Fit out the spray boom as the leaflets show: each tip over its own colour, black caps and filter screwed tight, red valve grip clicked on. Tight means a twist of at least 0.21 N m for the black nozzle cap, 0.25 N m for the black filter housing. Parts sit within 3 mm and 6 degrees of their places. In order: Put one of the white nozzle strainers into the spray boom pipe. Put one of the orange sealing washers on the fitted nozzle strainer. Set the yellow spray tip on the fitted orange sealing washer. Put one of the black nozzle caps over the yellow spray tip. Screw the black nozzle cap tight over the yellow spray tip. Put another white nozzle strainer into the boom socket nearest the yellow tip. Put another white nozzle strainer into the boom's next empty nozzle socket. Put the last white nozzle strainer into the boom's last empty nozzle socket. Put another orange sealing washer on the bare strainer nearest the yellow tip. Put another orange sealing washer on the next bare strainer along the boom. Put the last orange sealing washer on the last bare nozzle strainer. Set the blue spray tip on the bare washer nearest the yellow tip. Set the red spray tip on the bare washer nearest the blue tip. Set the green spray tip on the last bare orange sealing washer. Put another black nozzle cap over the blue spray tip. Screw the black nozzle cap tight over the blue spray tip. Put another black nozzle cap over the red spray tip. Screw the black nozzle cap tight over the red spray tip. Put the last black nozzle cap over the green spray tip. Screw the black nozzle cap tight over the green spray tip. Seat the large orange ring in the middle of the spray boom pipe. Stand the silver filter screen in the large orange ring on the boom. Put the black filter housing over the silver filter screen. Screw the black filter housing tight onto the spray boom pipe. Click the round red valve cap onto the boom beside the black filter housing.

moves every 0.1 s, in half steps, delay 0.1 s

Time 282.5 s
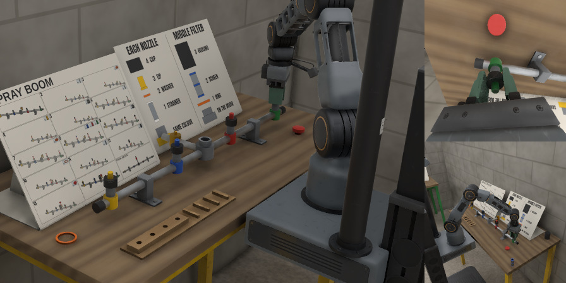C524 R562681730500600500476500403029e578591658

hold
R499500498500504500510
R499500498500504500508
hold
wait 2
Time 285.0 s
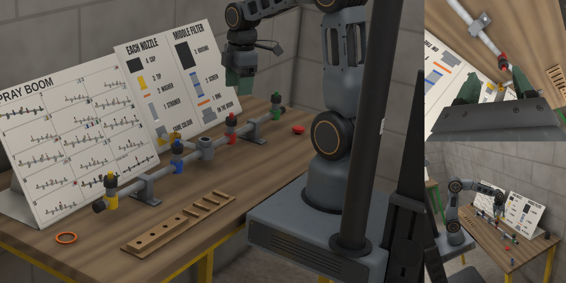C524 R530660688500600500544500410062e578578626

R432484411498456501500
R433486413497456500500
R431490414497456500500
R432492411498456501500
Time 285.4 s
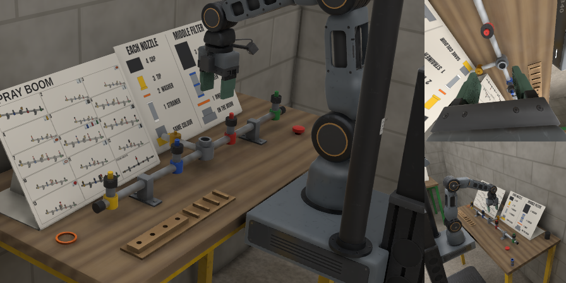C524 R515656668500600500571500430062e579578621

R430496410498456501500
R429498408498456501500
R429502411498456501500
R429506411498454501500
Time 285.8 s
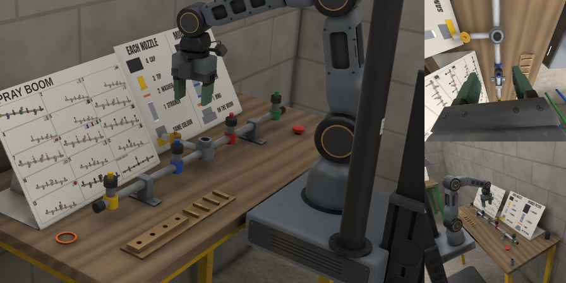C524 R500655649500600500590500456062e575578620

R430510410498454501500
R432512411500456500500
R432514411500456500500
R432518411498456501500
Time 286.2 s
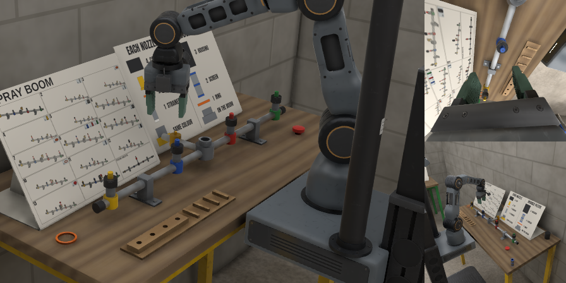C524 R486656630500600501599500489062e565580618

R430522412498456501500
R430524412498456501500
R432526411497456500500
R432526411498456501500
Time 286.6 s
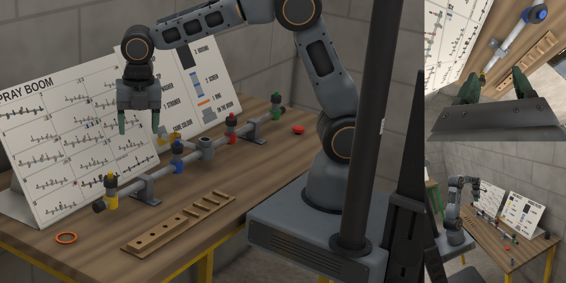C524 R471660611500600501598500521062e552586613

R432528411498456501500
R432528411500458500500
R431528414500458500500
R431530414498456501500
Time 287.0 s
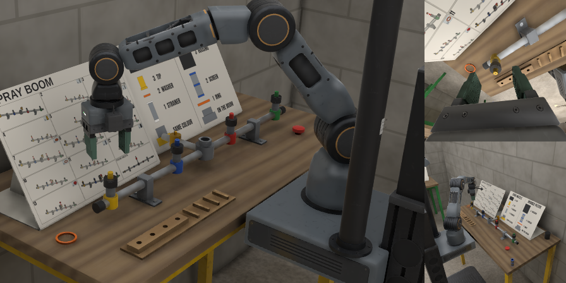C524 R457665592501600500586499551062e537596606

R439530423498452501500
R448532434498450501500
R456552443498468501500
R464574455500488500500
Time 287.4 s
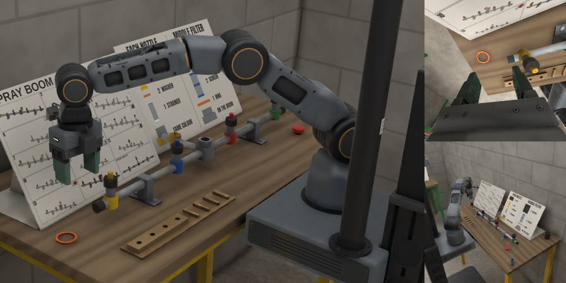C524 R444671575500600500563500578062e525612597

R479588473
R491590489
R497582500
R500566500
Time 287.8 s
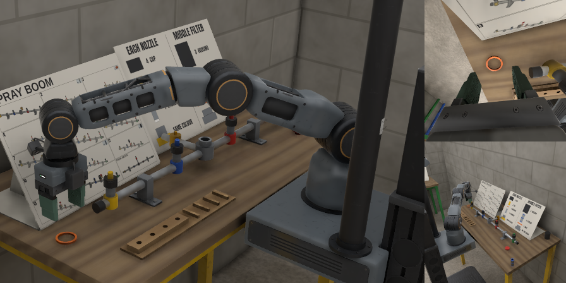C524 R439689568501600501559499581062e518626593

R500538500
R500512500
hold
hold
